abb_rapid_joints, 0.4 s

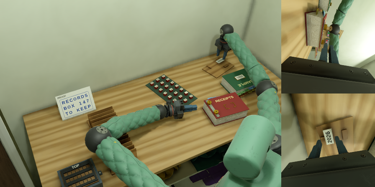R joints 61 61 -32 50 -122 103 72, 785 -919 59, 0 0 -100, -100 7 0, 44. L joints 95 6 -115 94 32 44 -38, 569 -362 103, -56 -83 0, 1 0 100, 7. Torso joints 539. Base. Camera -101 680 1388, 52 -49 -70, -68 -73 -1
T_ROB_R: MoveAbsJ [60.7,60.8,-32.1,50.5,-121.6,103.3,72.4], vmax, fine, tool0;
T_ROB_R: g_MoveTo 43.5;
T_ROB_L: MoveAbsJ [94.9,6.0,-115.3,94.3,32.4,44.2,-37.7], vmax, fine, tool0;
T_ROB_L: g_MoveTo 6.7;
Set_torso [539.0];
Set_base [0.0,0.0,0.0];

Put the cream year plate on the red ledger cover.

T_ROB_R: MoveAbsJ [58.5,60.8,-32.0,50.4,-120.9,101.4,72.8], vmax, fine, tool0;
T_ROB_L: g_MoveTo 8.3;
